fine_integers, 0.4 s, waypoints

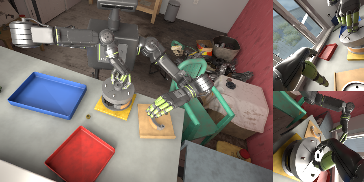R 328 46 147, 40 -15 -91, 34 94 0, 34, tips 16 22 124, 24 71 125, 7 71 125, -10 41 56, -22 41 51. L 490 217 172, 28 -38 -88, -28 84 -46, 96, tips 15 12 123, 21 -106 124, 4 -106 125, -13 -107 122, -28 -104 102. Base. Camera 853 12 733, -64 16 -76, 4 99 16
32810,4628,14703,4725,26693,-1066,3373,1592,2223,12413,2369,7098,12522,667,7094,12508,-973,4146,5636,-2178,4125,5116,48959,21732,17227,-5079,28086,-6474,9600,1504,1197,12309,2111,-10564,12424,397,-10617,12530,-1255,-10692,12153,-2814,-10436,10223,0,0,0

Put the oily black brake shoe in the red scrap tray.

32792,4685,17039,4740,26684,-1052,1930,1732,4962,11518,2172,5630,12115,613,5714,11998,-1073,4346,5536,-2149,4140,5070,48960,21739,17218,-5078,28087,-6469,9600,1503,1195,12310,2112,-10563,12425,397,-10616,12531,-1257,-10692,12153,-2815,-10436,10223,21,3,0
